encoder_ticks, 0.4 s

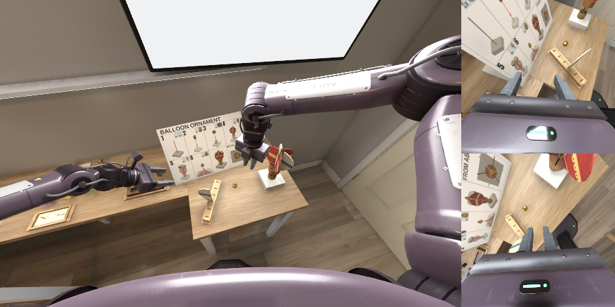R joints 114 23 -121 98 -65 20 23, 485 -94 246, -1 1 -100, -62 -78 0, 20. L joints 95 79 -126 110 -19 13 -116, 491 248 177, 41 -59 -69, -82 -57 0, 68. Torso joints 786. Base. Camera 133 -2 733, 65 -3 -76, -5 -100 0
3345,2305,670,3168,1305,2270,2305,20,3128,2953,619,3295,1830,2195,726,68,786,0,0,2048

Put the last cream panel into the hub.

3351,2176,645,3140,1370,2300,2023,20,3129,2953,619,3296,1829,2195,727,68,785,0,0,2048
